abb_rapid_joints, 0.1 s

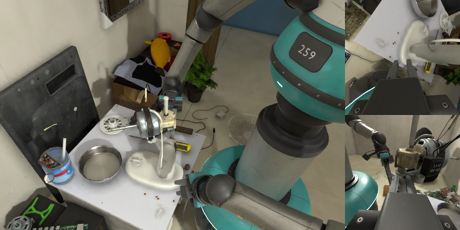R joints -7 54 -53 63 2 74 23, 221 -214 211, 44 90 -6, 90 -44 0, 15. L joints 12 24 -68 91 33 -41 50, 238 -75 106, 12 -56 -82, -13 -83 54, 20. Torso joints 12. Camera 431 223 752, -32 -64 -70, -92 40 6
T_ROB_R: MoveAbsJ [-7.1,54.4,-52.7,62.8,2.2,73.7,22.7], vmax, fine, tool0;
T_ROB_R: g_MoveTo 14.8;
T_ROB_L: MoveAbsJ [11.9,23.6,-68.0,91.2,33.3,-41.5,50.3], vmax, fine, tool0;
T_ROB_L: g_MoveTo 19.7;
Set_torso [11.7];

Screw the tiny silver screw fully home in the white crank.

T_ROB_R: MoveAbsJ [-10.1,54.7,-51.0,65.3,4.9,71.4,20.6], vmax, fine, tool0;
T_ROB_R: g_MoveTo 22.8;
T_ROB_L: MoveAbsJ [11.8,23.6,-68.0,91.3,33.2,-41.5,50.4], vmax, fine, tool0;
